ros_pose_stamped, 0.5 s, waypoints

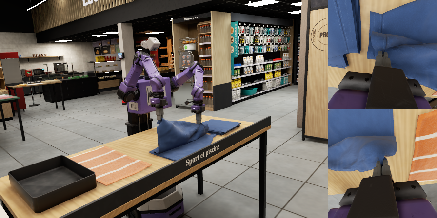R 498 -324 1008, 0 0 -100, 1 -100 0, 7. L 514 21 904, 0 0 -100, 1 -100 0, 3. Base. Camera 1567 -1324 1361, -70 68 -20, 70 71 -7
right_pose: {position: {x: 0.4984, y: -0.3242, z: 1.0082}, orientation: {x: -1.000, y: -0.003, z: 0.001, w: 0.002}}
right_gripper: {position: 0.0070}
left_pose: {position: {x: 0.5137, y: 0.0214, z: 0.9042}, orientation: {x: -1.000, y: -0.004, z: 0.002, w: 0.001}}
left_gripper: {position: 0.0027}
base: {forward: 0.0000, left: 0.0000, turn_left: 0.000}

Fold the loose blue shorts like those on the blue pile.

right_pose: {position: {x: 0.5024, y: -0.3242, z: 0.9939}, orientation: {x: -1.000, y: 0.000, z: 0.000, w: -0.001}}
right_gripper: {position: 0.0040}
left_pose: {position: {x: 0.5139, y: 0.0213, z: 0.8942}, orientation: {x: -1.000, y: 0.000, z: 0.000, w: -0.001}}
left_gripper: {position: 0.0000}
base: {forward: 0.0001, left: 0.0000, turn_left: 0.000}
